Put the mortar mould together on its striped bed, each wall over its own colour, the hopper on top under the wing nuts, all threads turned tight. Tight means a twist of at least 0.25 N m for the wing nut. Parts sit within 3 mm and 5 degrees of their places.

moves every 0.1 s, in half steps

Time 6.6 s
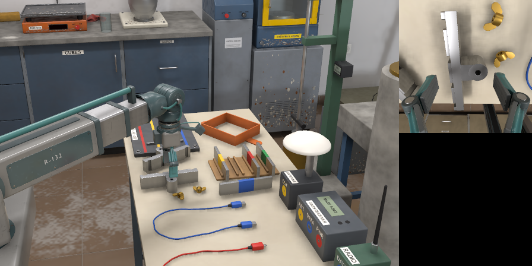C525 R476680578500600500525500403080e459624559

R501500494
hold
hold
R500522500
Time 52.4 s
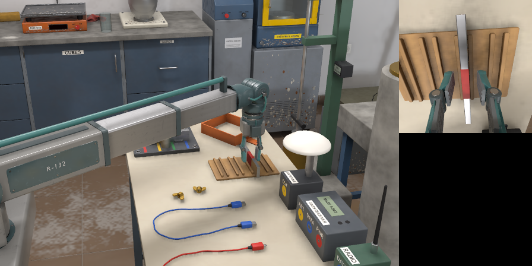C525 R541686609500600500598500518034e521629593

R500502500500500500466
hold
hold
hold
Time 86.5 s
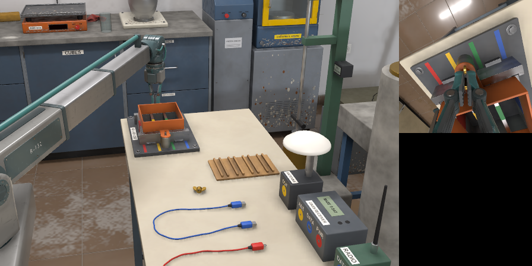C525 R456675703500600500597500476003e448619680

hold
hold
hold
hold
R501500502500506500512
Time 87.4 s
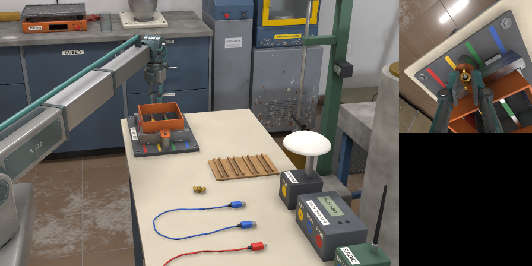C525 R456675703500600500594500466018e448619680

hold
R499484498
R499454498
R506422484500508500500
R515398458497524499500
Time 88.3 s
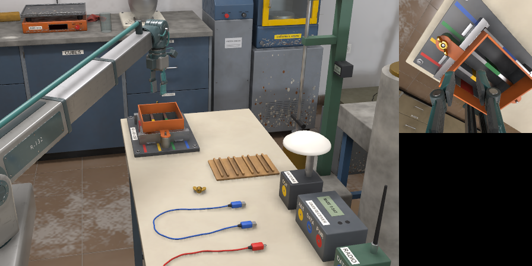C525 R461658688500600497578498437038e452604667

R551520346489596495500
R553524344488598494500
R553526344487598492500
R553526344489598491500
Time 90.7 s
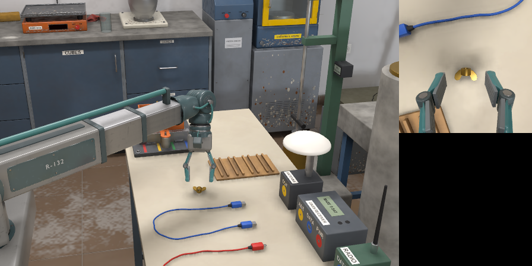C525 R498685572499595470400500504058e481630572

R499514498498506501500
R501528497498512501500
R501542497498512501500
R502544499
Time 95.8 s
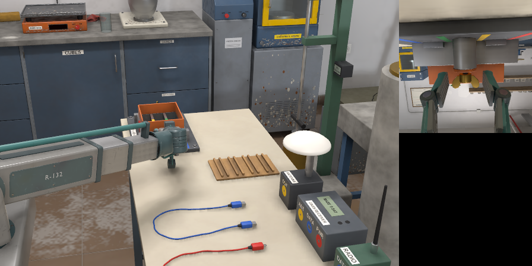C525 R470678638481531593402500480051e464656567

R499498498492498498500
R499496496477498494500
R502492492456498489500
R503490486437500485500
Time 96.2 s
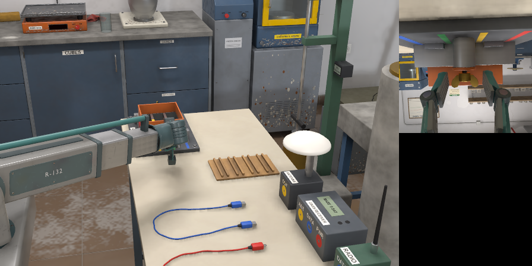C525 R469677638481544588402500479051e464651569

R504490485421500481500
R505488482413502480500
R507488483410502479500
R506490488408502479500
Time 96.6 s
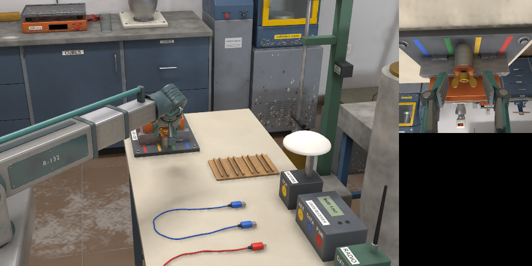C525 R470675635487580559402500479051e462632580

R507490493410502479500
R505492497410502479500
R503492498420502482460
R500492500434500485460
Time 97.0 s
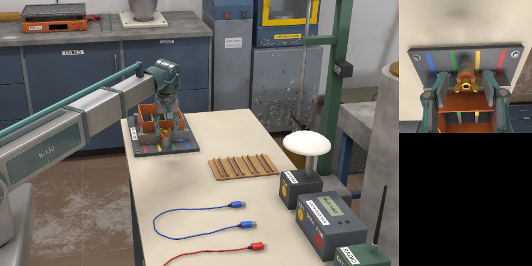C525 R470674635497599516402500480048e459620602

R500494500454500490460
R500496500475500495460
R499498498489500498468
hold
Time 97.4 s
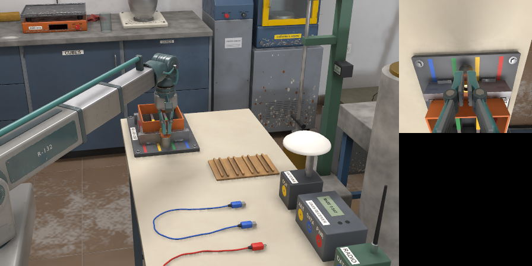C525 R470673634500600500402500480000e458618613

hold
hold
hold
hold
R473502507500484500500
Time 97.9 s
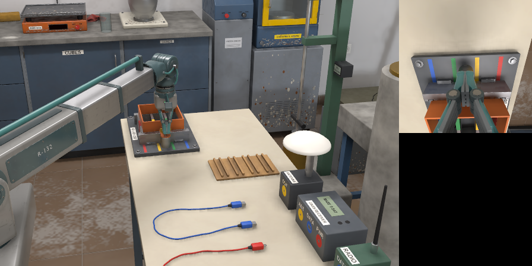C525 R470673634500600500402500480000e458618613

R448502516500468500500
R445502543500454500500
R465500565500450500500
R508500575501448502500
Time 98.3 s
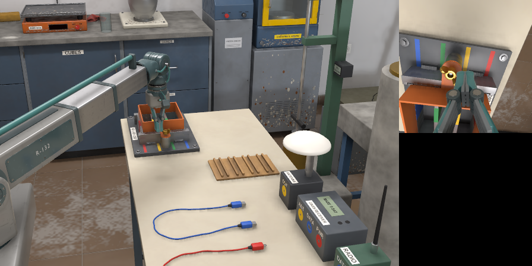C525 R463673641500600500409500457000e452618617

R545502566500448500500
R573502528500448500500
R580502489500448500500
R556502447500448500500
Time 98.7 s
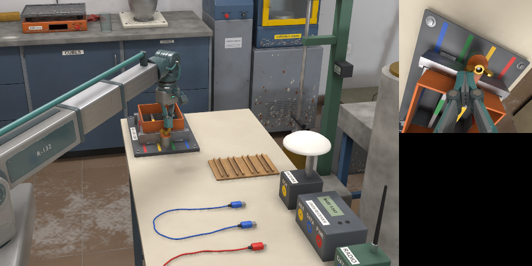C525 R473674645500600500425500433000e460618624

R524500422502450499500
R478500425502448499500
R441500446500448500500
R423500487499448498500
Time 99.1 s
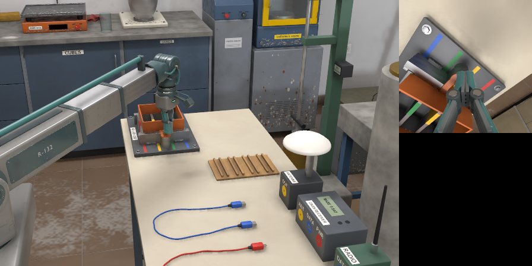C525 R470674635500600501447501415000e459619613

R426500529500448500500
R456500567498448501500
R495500581498450501500
R541500566500450500500
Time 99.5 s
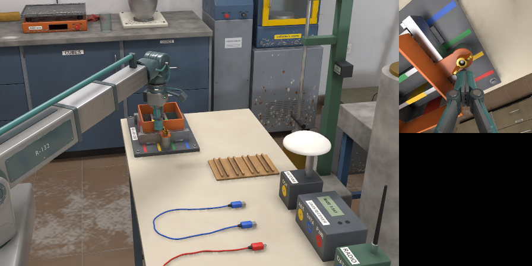C525 R464674643500600500473500404000e452619620

R570502542501450502500
R578502493500448500500
R566502455500448500500
R527502426500448500500
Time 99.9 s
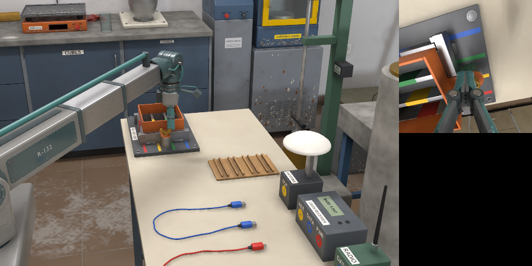C525 R475674643500600500501500400000e462619623

R483500422500448500500
R444500444500448500500
R423500480500448500500
R426500527500448500500
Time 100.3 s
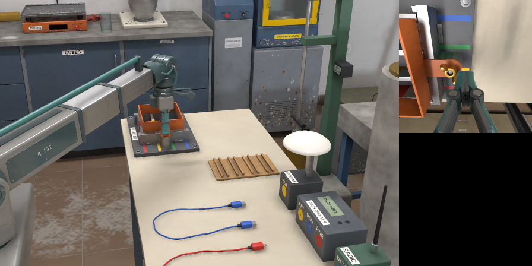C525 R467674635500600500530500404000e457619613

R447500561500450500500
R493500578500450500500
R532502575500448500500
R567502541500448500500
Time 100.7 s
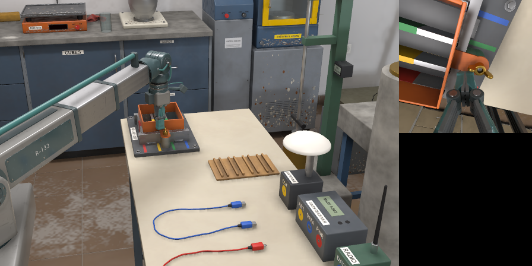C525 R466674646500600500555500417000e453619622

R582502502502448499500
R565502457500450500500
R533500428500450500500
R490500422500450500500
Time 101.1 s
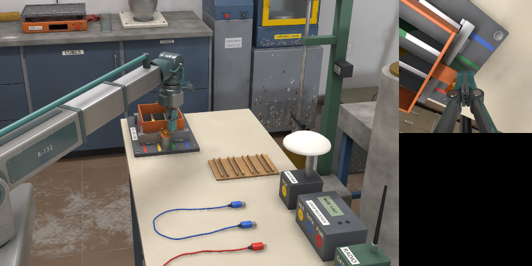C525 R475674640500600500576500435000e462619620

R451500436500448500500
R426500473500448500500
R422500517500448500500
R448502558500448500500
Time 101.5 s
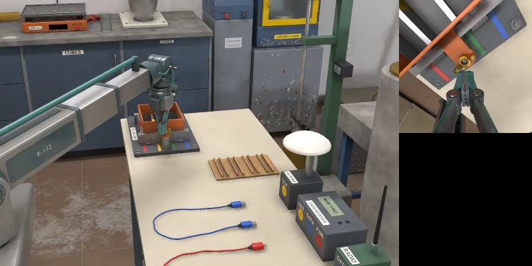C525 R465674636500600500591500459000e454619613

R480502580500448500500
R528500573500448500500
R562500552500448500500
R577502505500450500500
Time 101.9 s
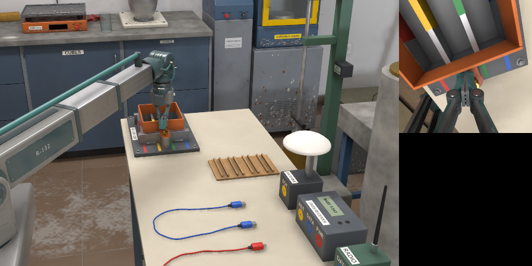C525 R468674647500600500599500487000e455619624

R571500466500450500500
R538502435500450500500
R500498427500452500500
R480486443501464497500
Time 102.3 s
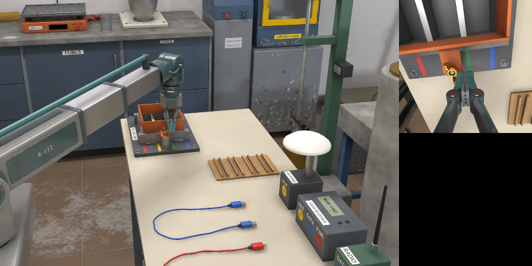C525 R474674638499600500599500514000e462619618

R477474477501480497520
R477470513500492500500
R475476534
R478486532
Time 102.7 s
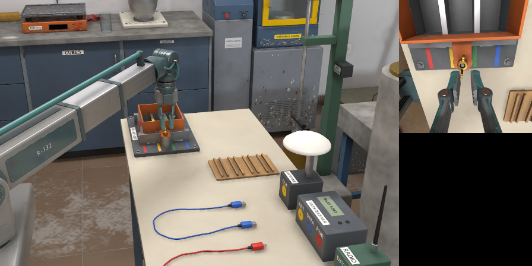C525 R470670639500600500598500520020e458616616

hold
hold
hold
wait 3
R503512501500510500500
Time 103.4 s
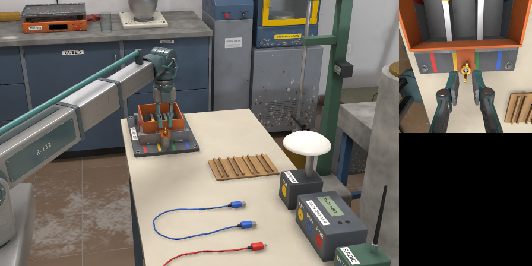C525 R469670641500600500598500520020e457615619

R503522501500518500500
R501530502500526500500
R500528500500526500500
R500520500500520500500
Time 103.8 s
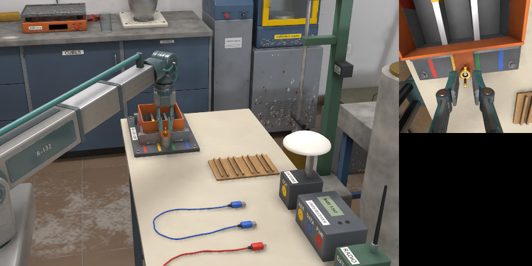C525 R469674641500600500600500509020e457618619

hold
hold
R500502500500500500480
hold
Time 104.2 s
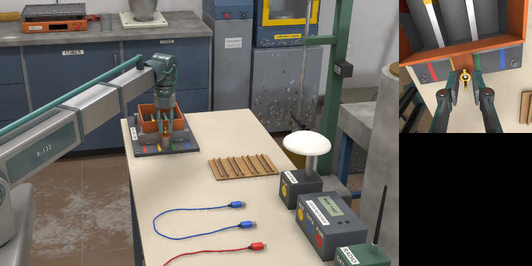C525 R469675641500600500600500504020e457620619

hold
hold
hold
hold
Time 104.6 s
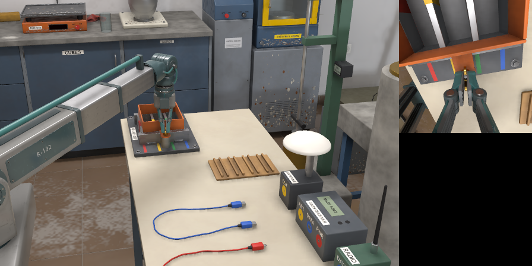C525 R469675641500600500600500505003e457620619

hold
hold
R500500500500506500500
R500500500500538500500
R500500500500576500500
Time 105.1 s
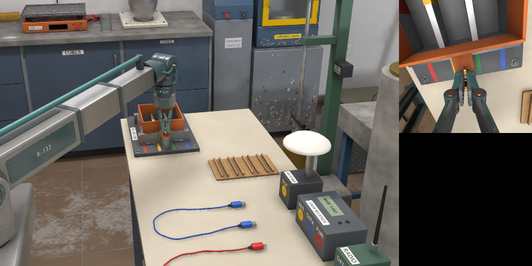C525 R469675641500600500600500500003e457620619

R500500500500606500500
R500500500500618500500
R500500500500622500500
R500500500500624500500
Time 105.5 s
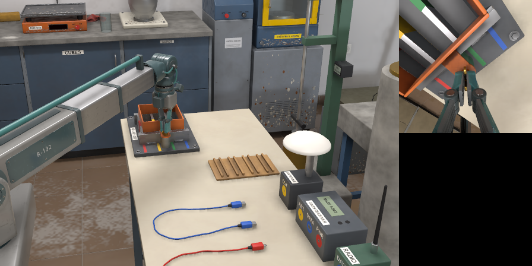C525 R469675641500600500583500444003e457620619

R500500500500624500500
R500500500500624500500
R500500500500624500500
R500498500500618500500
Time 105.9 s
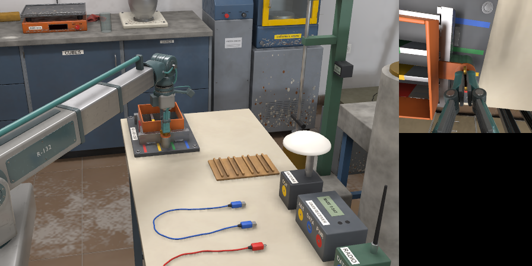C525 R469675641500600500529500404003e457620619

R500498500500586500500
R500498500500550500500
hold
hold
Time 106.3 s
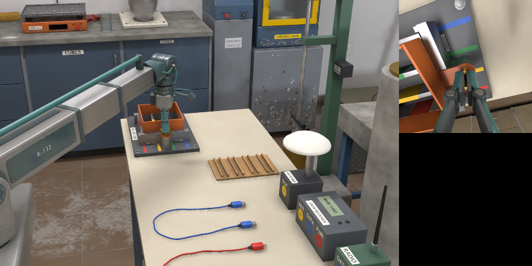C525 R469675641500600500494500400003e457620619

hold
hold
R500498500501506502518
hold
hold
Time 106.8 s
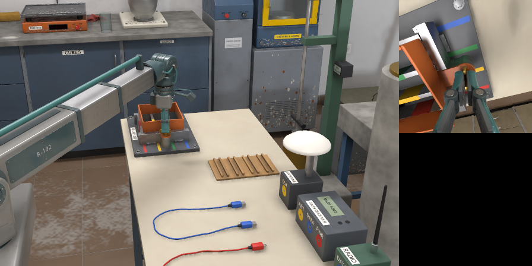C525 R469675641500600500492500400007e457620619

R500498500500504500500
hold
R500502500
R499484498
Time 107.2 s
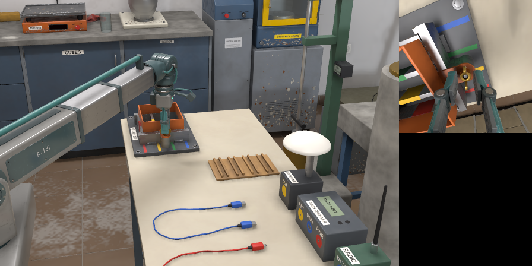C525 R469675641500600500491500400024e457619619

R499450498
R489414481500500500540
R474390452500500500540
R461394430500500500540
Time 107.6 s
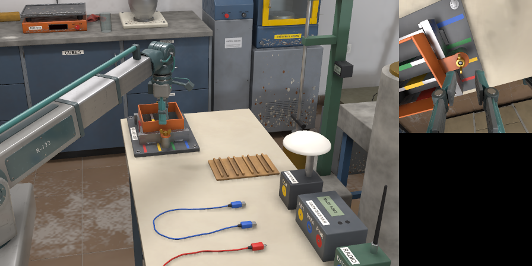C525 R467662637500600500491500400033e456610616

R458414425500500500540
R466444441500500500540
R481470465498500501540
R491488484498500501530
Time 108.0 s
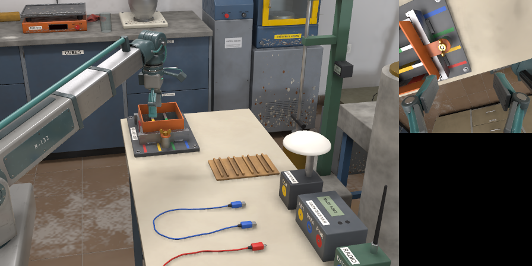C525 R462653628500600500491500400087e450601606

hold
hold
hold
hold
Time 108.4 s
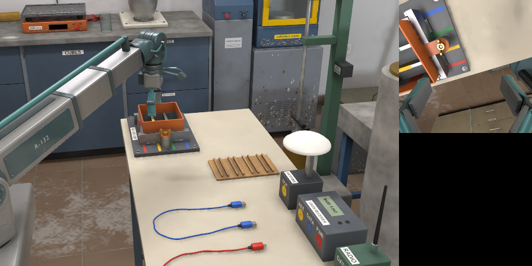C525 R462652628500600500491500400096e450600606

hold
hold
hold
hold
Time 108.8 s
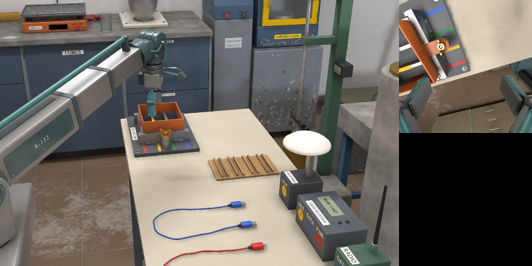C525 R462653628500600500491500400096e450600606

done
